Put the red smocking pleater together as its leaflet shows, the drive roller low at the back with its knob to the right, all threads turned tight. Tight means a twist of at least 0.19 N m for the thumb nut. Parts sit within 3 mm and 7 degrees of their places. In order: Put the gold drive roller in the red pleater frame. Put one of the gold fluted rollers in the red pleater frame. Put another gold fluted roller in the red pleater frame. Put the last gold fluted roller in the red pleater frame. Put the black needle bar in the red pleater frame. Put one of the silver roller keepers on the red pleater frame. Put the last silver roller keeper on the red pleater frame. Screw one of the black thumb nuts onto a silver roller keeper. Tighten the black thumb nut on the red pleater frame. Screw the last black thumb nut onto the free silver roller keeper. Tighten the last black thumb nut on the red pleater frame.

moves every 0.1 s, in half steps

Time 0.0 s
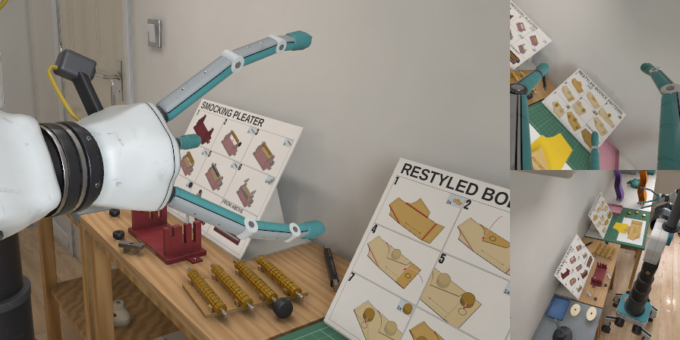C516 R505528377563507577577481439175t500404700i583548700m417548700e386548371

R501498503
R503500503
R513506506496502500500
R529518509488504497500e509494491
R551532514480508495500e511488485
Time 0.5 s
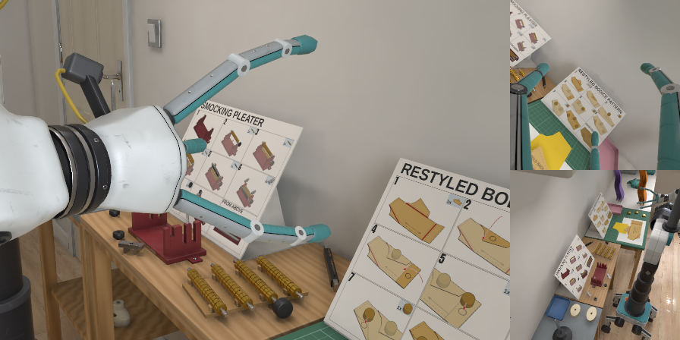C516 R507529378564508577576479439175t500404700i583548700m417548700e386548371

R570548519470510493500e514484480
R585564526461512489500e517482477
R593576532450512484500e518480475
R597586538439510479500e519476473
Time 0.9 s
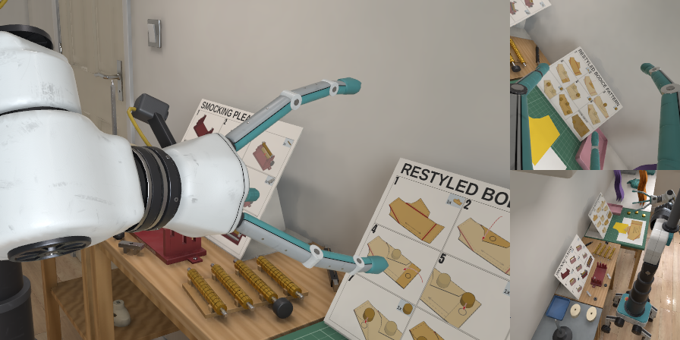C516 R522541381569520569570460441175t500404700i583548700m417548700e388545367

R596590546429508472500e522474471
R590588559422502464500e522472471
R579582572417496455500e522470471
R563570588414488448500e524468471
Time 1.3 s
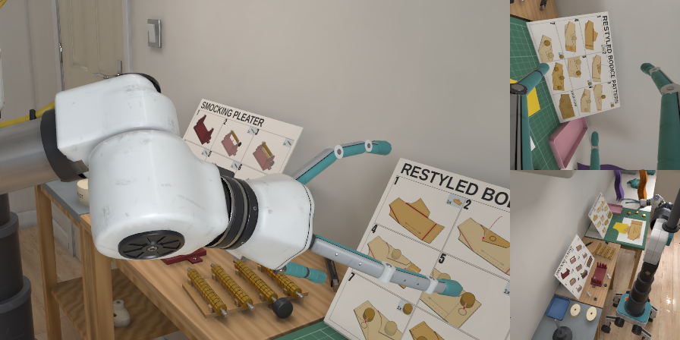C516 R539558389576533556557425467175t500404700i583548700m417548700e392540362

R547556605415482441500e523468473
R526538622419476437500e522470475
R504522636425470433500e522470475
R480508645434466432500e521474479
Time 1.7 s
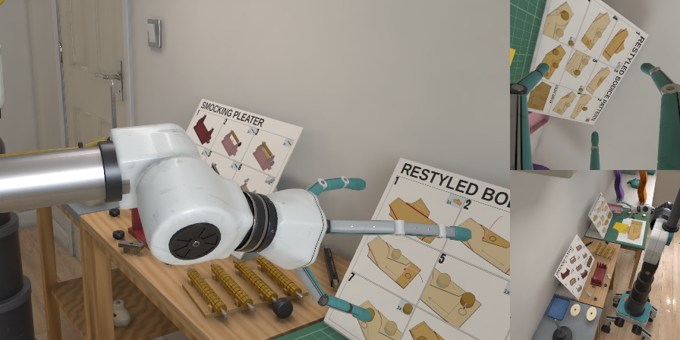C516 R545567409581529551523404518175t500404700i583548700m417548700e396535358

R461496647445466433500e521472479
R446486642457468436500
R435478633465468442500
R429476617475472449500e527456470
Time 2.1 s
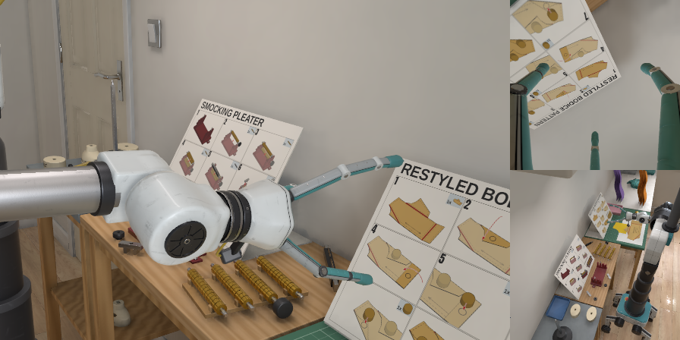C516 R537564435578514561479414546175t500404700i583548700m417548700e397533356

R434478597482476459500e526458472
R444480574489480466500e526466477
R460486548493486477500e522472481
R477492527e518478484
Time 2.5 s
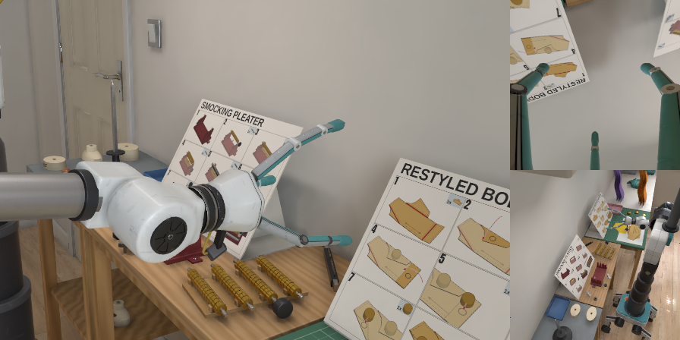C516 R526560449572503569455426550175t500404700i583548700m417548700e399529354

hold
hold
hold
hold
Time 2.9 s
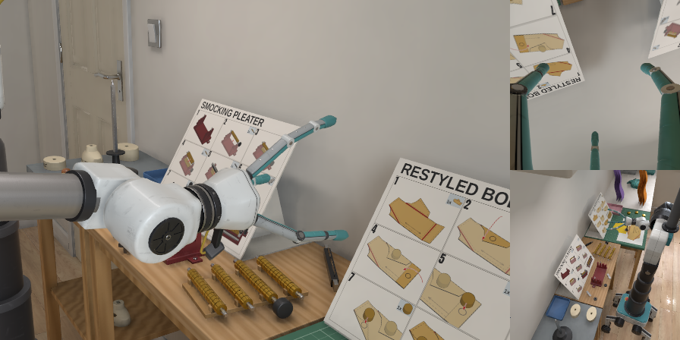C516 R525560451571502570453427549175t500404700i583548700m417548700e400528353

hold
hold
R500496504
R499496506
hold
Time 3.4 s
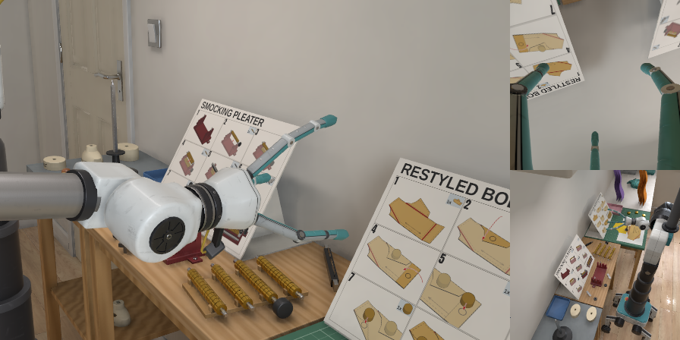C516 R525560451571502570453427549175t500404700i583548700m417548700e400529353

hold
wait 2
R500496504497500497500
R504494511494498489500
R510490522487494476500
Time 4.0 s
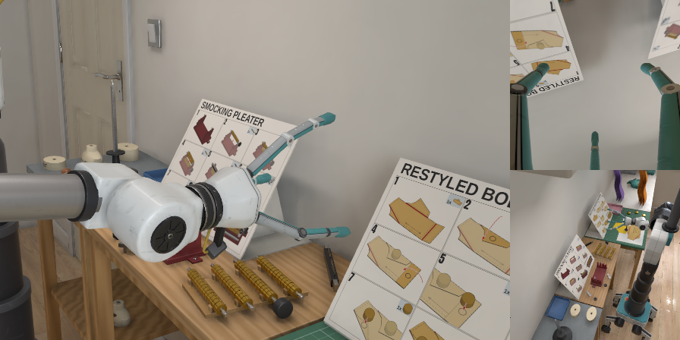C516 R525559452571500571450430551175t500404700i583548700m417548700e400529354

R515486535480492462500
R518482548472490450500
R515476559467486437500
R510472570460484424500
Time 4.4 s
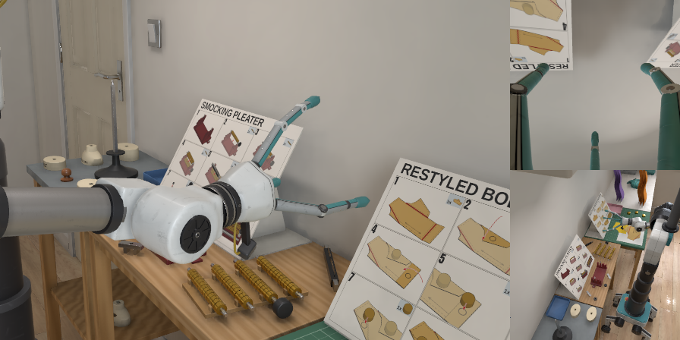C516 R528555461564491576427460556175t500404700i583548700m417548700e409533355

R504470579457482412500e592506507
R492470584455480402500e597502509
R480472588453476395500e603494510
R465480585456474390500e601488511
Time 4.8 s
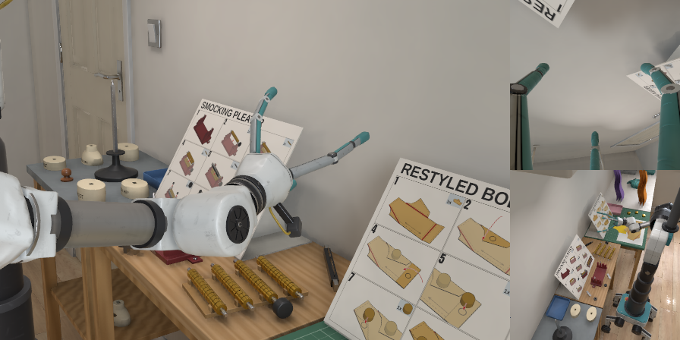C516 R525549477544480588416526548175t500404700i583548700m417548700e424535357

R453490578458470386500e600482513
R445502567460468385500e596474511
R439516551463466389500e588468509
R439528533469464395500e580462508
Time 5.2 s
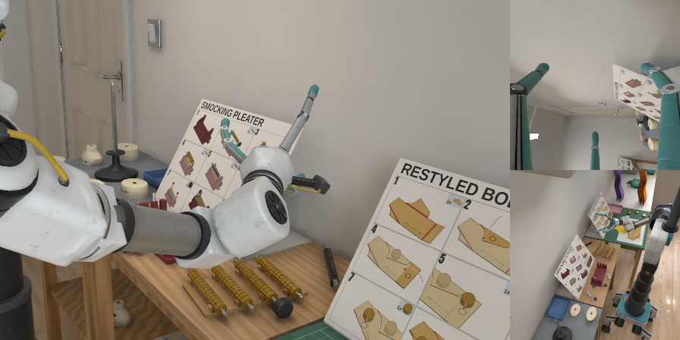C516 R513551489511482598451585521175t500404700i583548700m417548700e441532360

R440536516472462403500e571460508
R446540502476464412500e560462508
R454542490481466425500e548464505
R462540483484470440500e540468503
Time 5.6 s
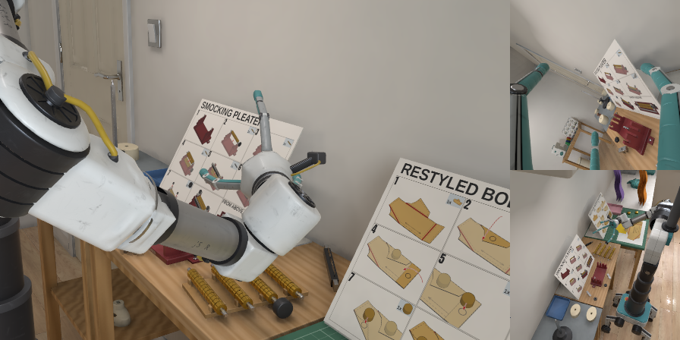C516 R502560489484497599499600503175t500404700i583548700m417548700e452525361

R471532482489474453500e530474503
R479522484491482467500e522478501
R486512492495488482500
R491504496497494492500
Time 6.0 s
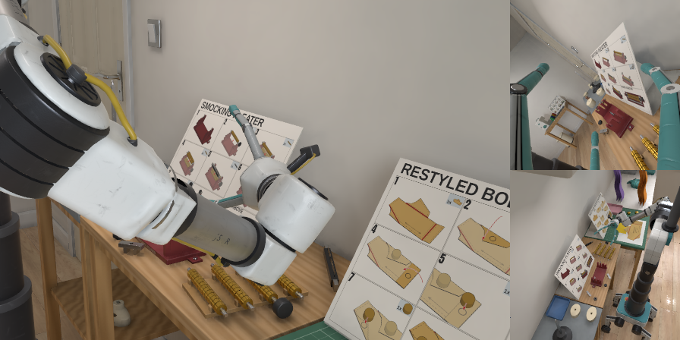C516 R498564486474506596518598499175t500404700i583548700m417548700e456521361

R496500500
hold
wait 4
R496496500
hold
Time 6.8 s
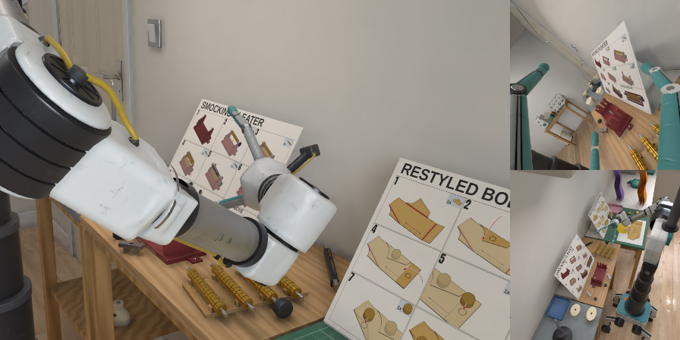C516 R498565486473506596518598499175t500404700i583548700m417548700e456521361

hold
hold
R504504502491500485500t500501500i499500500m501500500
R513512501483498470500t500507500i494497500m506497500
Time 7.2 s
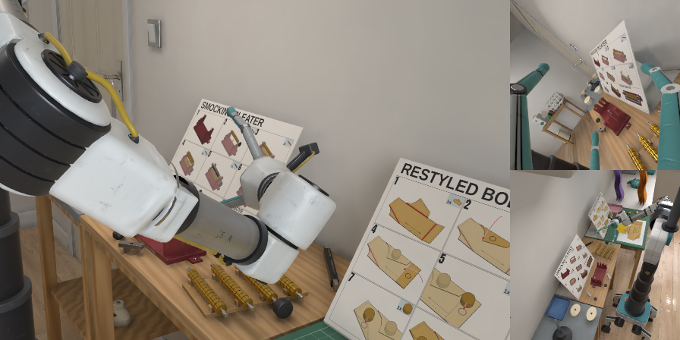C516 R499565486474510596523597496175t500405700i582548700m418548700e456520361

R517516501478494457500t500512500i490494500m510494500
R517518501475492453500t500511500i490494500m510494500
R515516500473490453500t500511500i491494500m509494500
R513516500473488453500t500511500i491494500m509494500
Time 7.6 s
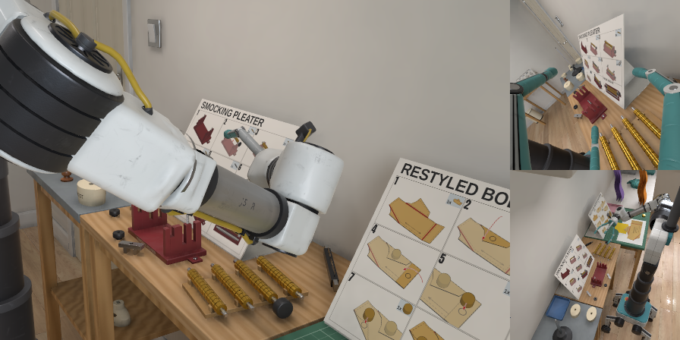C516 R502570485475532592550585484146t500421700i569539700m431539700e459516361

R513516501473486453500t500511500i491495500m509495500
R514516504473484453500t500511500i490495500m510495500
R512516503471482454500t500511500i490495500m510495500
R512514503470480455500t500511500i490494500m510494500
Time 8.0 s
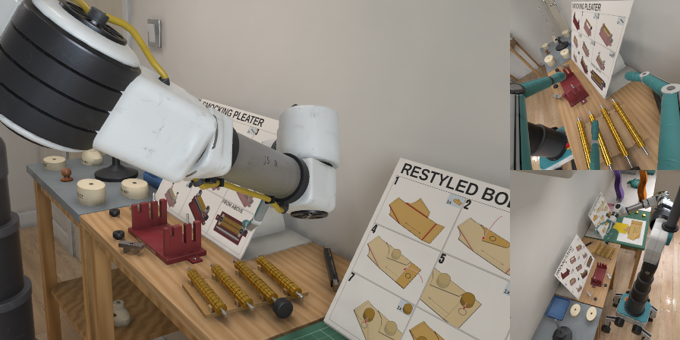C516 R505575485479553582574563478116t500436700i556532700m444533700e463511361

R509516504469476457500t500511500i490494500m510494500
R511516505471474458500t500511500i490494500m510494500
R508516506470472460500t500511500i490494500m510494500
R508516506469472462500t500512500i490494500m510494500
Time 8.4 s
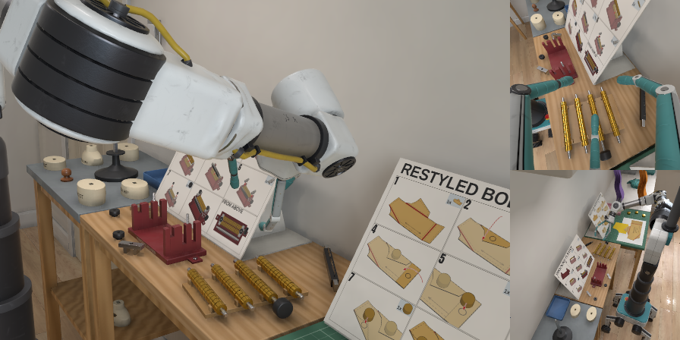C516 R507580485483572568591538483086t500451700i543525700m457525700e468511365

R507516508468470464500t500512500i490494500m510494500
R508518506467468465500t500512500i490494500m510494500
R508520506467466467500t500512500i489494500m511494500
R506520505466464469500t500512500i489494500m511494500
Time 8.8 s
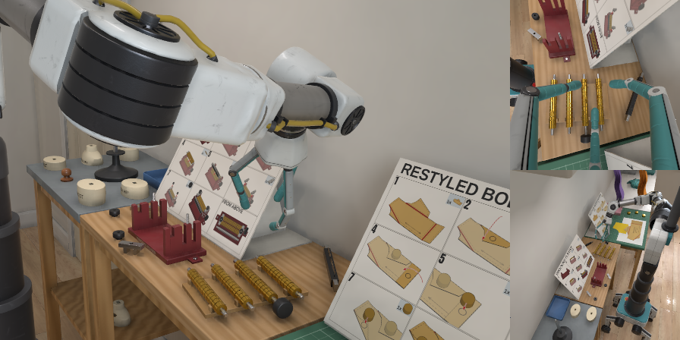C516 R510585485488586549599515497054t500468700i530517700m470517700e474513371

R506520507465464471500t500506500i495497500m505497500
R505522509465464471500t500504500i495497500m505497500
R505524509465462475500t500506498i493496498m507496498
R503524508464462477500t500501500i498499500m502499500
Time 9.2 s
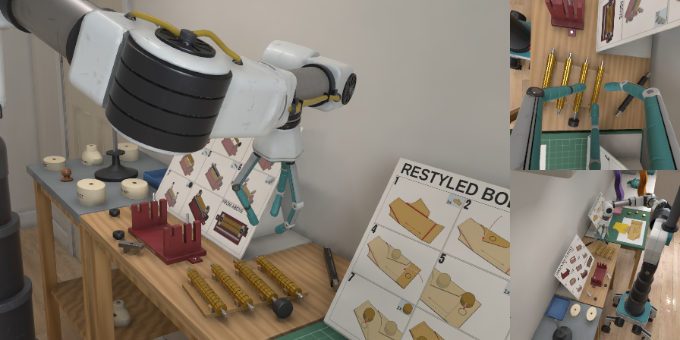C516 R511590484495596528598500519036t500476699i521512699m479512699e481517380

R503526508465462480500
R500528509466464482500i502501501m498501501
R498530508469466486500
R498528508472472489500
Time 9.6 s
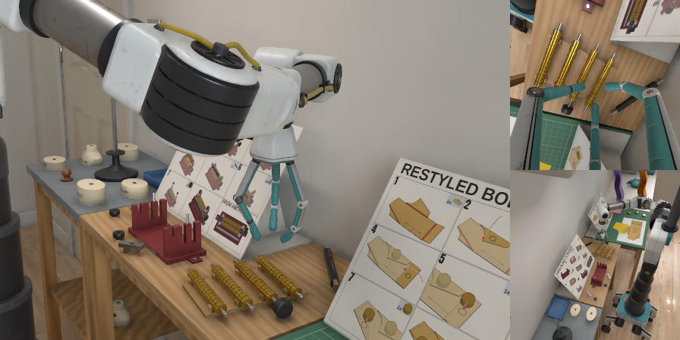C516 R512596484501600508591496541040t500474700i523513700m477513700e487520392

R498518504481482494500
hold
hold
R496498500
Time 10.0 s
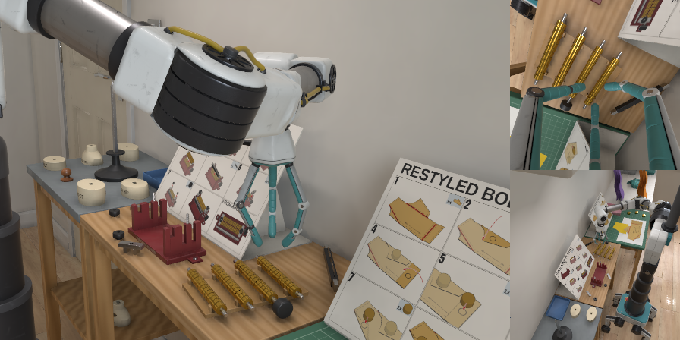C516 R513598484503600502589496546040t500474700i523513700m477513700e490521396

hold
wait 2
R492512490t500501500i499500500m501499500
R486528478500502500500
R480548467500504500500
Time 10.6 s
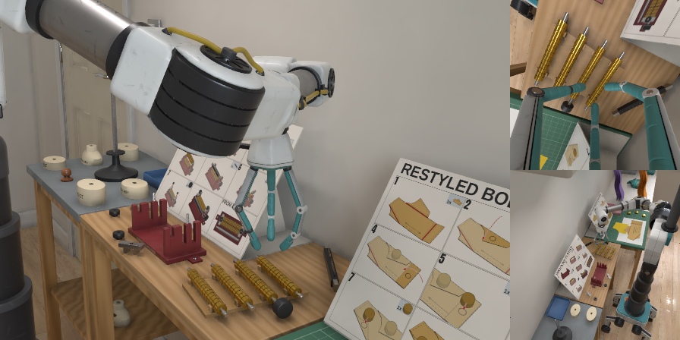C516 R512601482503600502589497546039t500474700i522513700m478513700e488522395

R478560466500506500500
R483570475
R491570487
R495558496
